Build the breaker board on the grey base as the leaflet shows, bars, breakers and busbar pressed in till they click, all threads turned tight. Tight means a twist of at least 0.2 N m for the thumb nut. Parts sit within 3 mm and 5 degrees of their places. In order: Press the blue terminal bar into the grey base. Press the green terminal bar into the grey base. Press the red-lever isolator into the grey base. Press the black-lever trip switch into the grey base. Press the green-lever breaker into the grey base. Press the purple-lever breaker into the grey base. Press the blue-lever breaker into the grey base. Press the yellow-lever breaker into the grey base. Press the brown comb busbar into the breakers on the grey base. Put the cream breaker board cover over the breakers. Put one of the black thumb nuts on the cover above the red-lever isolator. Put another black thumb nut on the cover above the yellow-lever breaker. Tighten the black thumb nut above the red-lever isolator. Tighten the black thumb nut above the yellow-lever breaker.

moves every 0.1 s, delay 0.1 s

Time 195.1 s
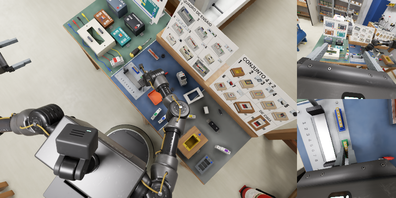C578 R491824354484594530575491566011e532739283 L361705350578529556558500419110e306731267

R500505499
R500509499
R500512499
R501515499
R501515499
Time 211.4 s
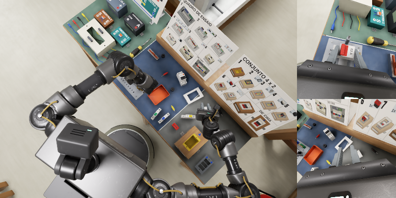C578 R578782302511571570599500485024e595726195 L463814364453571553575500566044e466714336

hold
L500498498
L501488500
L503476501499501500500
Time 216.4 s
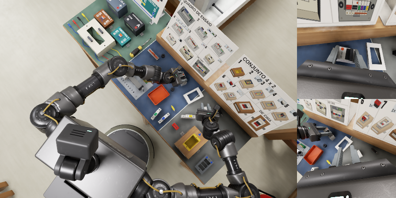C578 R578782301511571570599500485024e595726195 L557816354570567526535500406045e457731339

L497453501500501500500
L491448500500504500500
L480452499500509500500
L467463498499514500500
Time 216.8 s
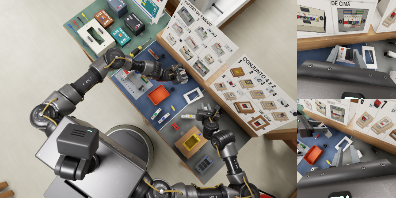C578 R578782301511571570599500485024e595726195 L556801355570567525533500406045e454721346

L454478498499520500500e453471533
L445490498499524500500
L439497497500526500500e440492528
L438499497500526499500e437499524
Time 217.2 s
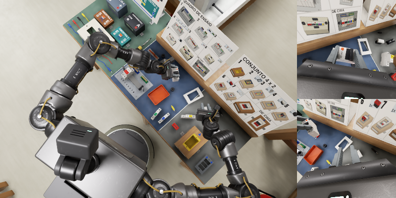C578 R578782301511571570599500485024e595726195 L537791354574567504505500400045e431708361

L438500497499526499500e441500518
L438500497499527500500e445499513
L438499496500527500500e449496509
L437501496500527500500e453499506
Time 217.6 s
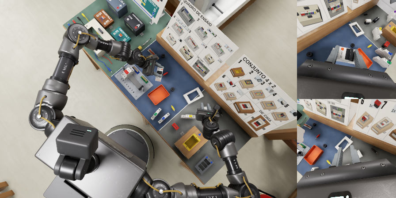C578 R578782301511571570599500485024e595726195 L513791353571567478471500404045e409708367

L436500497500527500500e459497504
L436501498499526500500e464497502
L438504498499525500500e471497500
L443511498499523500500e479502499
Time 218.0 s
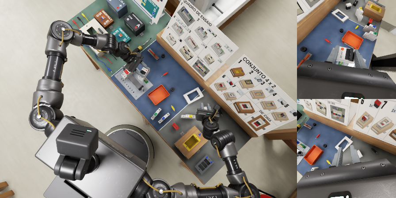C578 R577782301511571570599500485024e595726195 L491791352561567458443500418045e397706368

L460520498500517500500e491510499
L478529498500510500500e502518499
L492530499e508519499
L498528500
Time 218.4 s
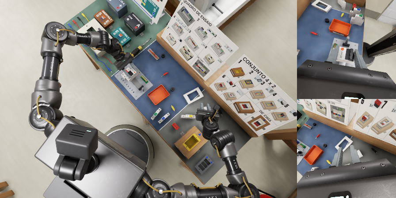C578 R577782301511571570599500485024e595726195 L475798351550567444425500433045e392710368

L499524500
L499519499
L499511500
L500505499
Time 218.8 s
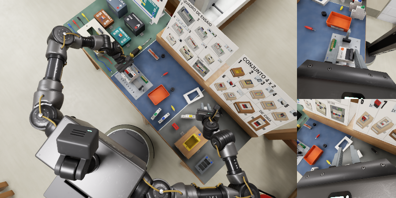C578 R578782301511571570599500485024e595726195 L474808351549567444425500434045e395716367

hold
hold
hold
L499499500
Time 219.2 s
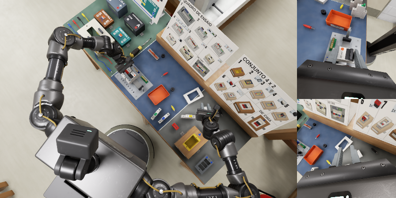C578 R578782301511571570599500485024e595726195 L474809351549567444425500434045e396717367

hold
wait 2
L498502502
L496504505
L495505505
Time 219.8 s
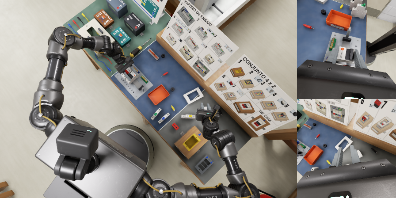C578 R578782301511571570599500485024e595726195 L474810351549567444425500434045e396717367

L496504504500501501500
L497504502
L499504501
L499506500
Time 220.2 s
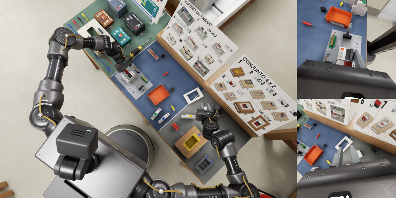C578 R578782301511571570599500485024e595726195 L473812353548567443424499435045e396719367

L499506500
L499507500
L499507501
L499508500501500500500
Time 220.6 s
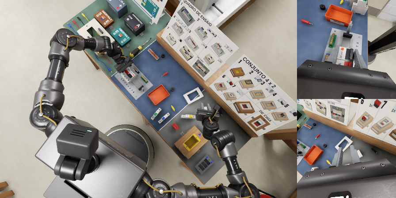C578 R577782301511571570599500485024e595726195 L472814353548567443424499435045e397720366

L499511500
hold
hold
L499506501
L499502501
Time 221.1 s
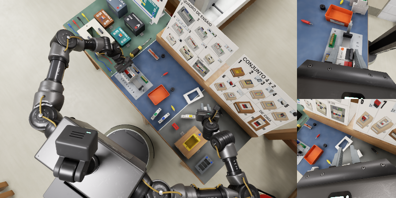C578 R577782301511571570599500485024e595726195 L472814353549567444424500435045e397721366

L499499501
L499496501
hold
L500495501
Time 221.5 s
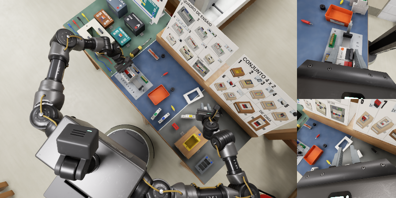C578 R578782302511571570599500485024e595726195 L472814353549567444424500435045e396720366

hold
hold
L500496501500500501513
hold
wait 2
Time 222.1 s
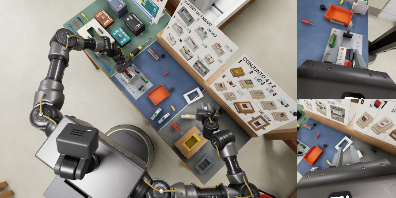C578 R578782301511571570599500485024e595726195 L473813353549567444424500435058e397719367

R494502499500498500504 L499494499
R485503498499494500500 L499481500500499500500
R470506496499487500511 L499470504500494500500
R454509493499479500500 L497467509500484501500
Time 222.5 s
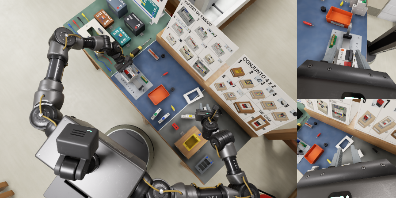C578 R575783301509571570599499488028e595727195 L473810353549567444425500434058e395717367

R443511490499474500508 L495471515500476501500
R439512490499472500500 L493477518500472501500
R439513489498471500508 L493483520500471501500
R440513489498471500500 L493485520500470501500
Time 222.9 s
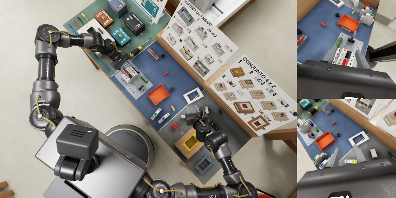C578 R555787298487572568598499520043e594730196 L471798358561568460446499416058e380712366

R440513489499472500508 L493485520500470501500e468495492
R440513488499472500500 L493484520500470501500
R443513488498473500506 L492484520501470501500
R448514490498475500500 L491485520501470501500
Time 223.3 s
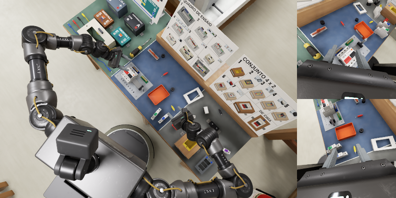C578 R528793293460574555581499559064e592737206 L468792367571569491489499401058e364710362

R459517493499481500500 L490485521500470501500
R474521496499489500500e492513516 L490485521500471501500
R488522500500495500500 L491485520501471501500
R495522501 L491486517501473501500
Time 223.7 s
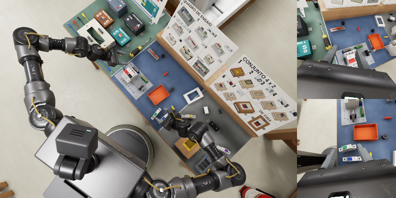C578 R514799291450575544566500575065e589741213 L464786375569570517525499403058e360709361

R498517501 L493490513501479501500
R499509501 L496494507
L499499503500497500500
hold
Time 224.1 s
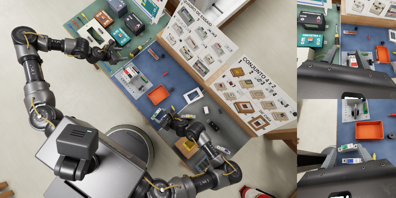C578 R513805291449574543564500576065e587745214 L462782380561571536551500414058e361707361

hold
L500500499
hold
hold
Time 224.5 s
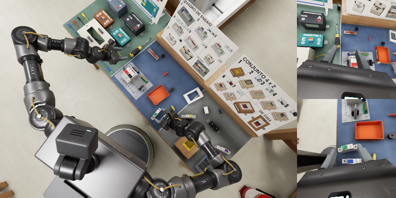C578 R513805291449575543565500576065e587745214 L462782380561570536551500414058e361707361

hold
R498507501
R496514502
R495519503
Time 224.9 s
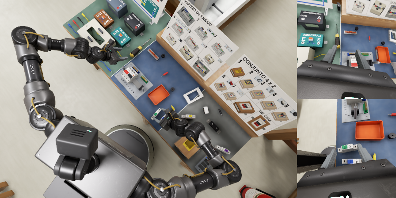C578 R512808292449575543565500576065e586747214 L462782380561571536551500414058e360707361

R496519504
R496519504
R496517503
R497511501
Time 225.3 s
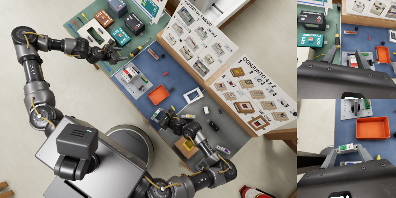C578 R511814293449574543564500576065e584750215 L462782380561571536551500414058e360707361

hold
hold
R500499500500501500468
hold
R500500500500500500500
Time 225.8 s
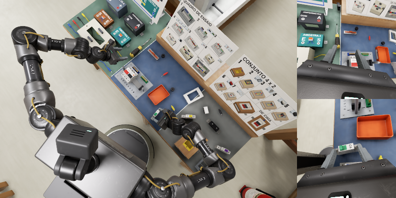C578 R510816293449574543565500576061e583752215 L462782380561571536551500414058e360707361

hold
hold
hold
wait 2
R500487500
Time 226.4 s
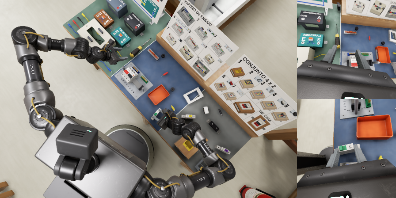C578 R510816294449574543565500576044e583752215 L462782380561571536551500414058e360707361

R500473500
R499456503
R496450506
R490453515500501500500
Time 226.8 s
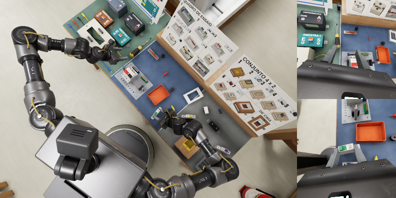C578 R510802294450575544565500576044e586745218 L462782380561571536551500414058e360707361

R483464525500502500500
R477477537500503500500e490490548
R473488545500503500500 Le502496501
R470495548500504500500
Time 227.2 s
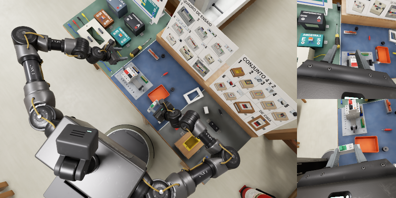C578 R502792307451575545567500574044e583740236 L462782380561571536551500414058e361707361

R469498549500504500500
R470499548501504500500
R470499549501504500500
R470500549501505500500
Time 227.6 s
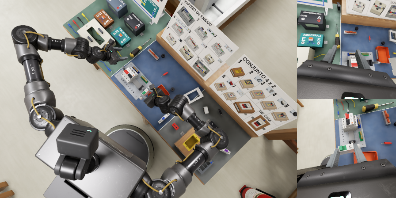C578 R490791327453575547571500570044e571742255 L462782380561571536551500414058e361706361

R470501549500505500500
R472506545500504500500
R476512539500503500500
R484523526501502500500
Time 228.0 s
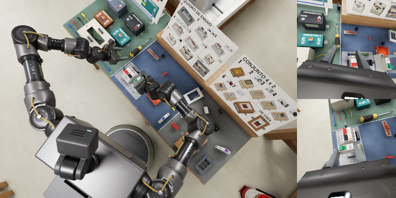C578 R480793343455575549574501567044e560742266 L462782380561571536551500414058e361706361

R493529512
R500529503501501500500
R501526499 L501499499
R501522499
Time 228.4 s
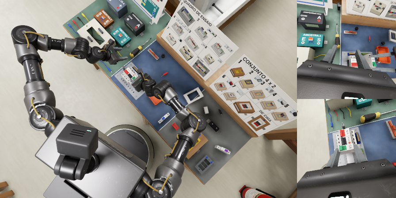C578 R477804348456574550576500565044e551748269 L462782380561571536551500414058e361706361

R500518499
R500511500
hold
hold
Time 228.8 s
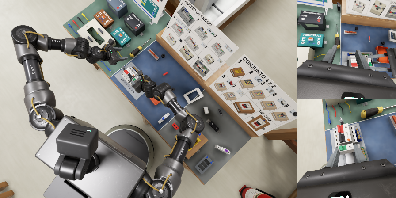C578 R477810348456574551576500565044e550750268 L462782380561571536551500414058e361706361

hold
R500500499
hold
hold
R497502503
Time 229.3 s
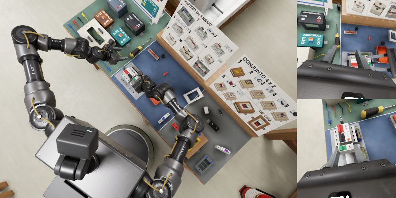C578 R477810348456574551576500565044e550751268 L462782380561571536551500414058e361706361

R495504505
R493505506500499500500
R495504505
R497503503
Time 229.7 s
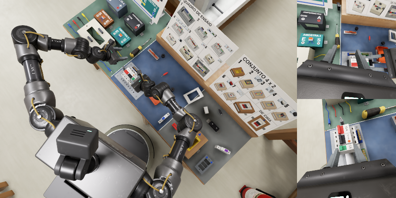C578 R475811350456574550575500566044e548751269 L462782380561571536551500414058e361706361

R499504501
R500505500
R500507499
R500508499
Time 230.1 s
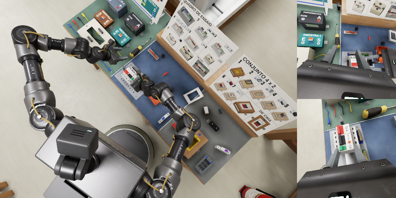C578 R474814350456574550575500566044e546752269 L462782380561571536551500414058e361706361

R500510499
R500512499
R500515500
R500515500
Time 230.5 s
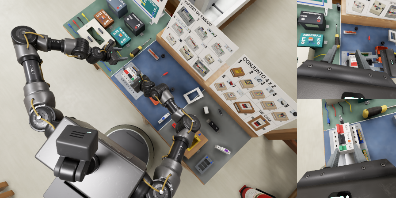C578 R474814351455573551575500566044e546753269 L462782379561570536551500414058e361706361

R500514499
R500508499
R500503499
R500499499
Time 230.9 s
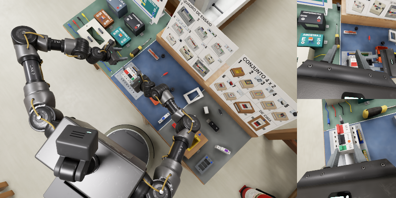C578 R474814351455573551575500566044e547753268 L462782380561571536551500414058e361706361

R500496499
hold
hold
R500496499500500500514
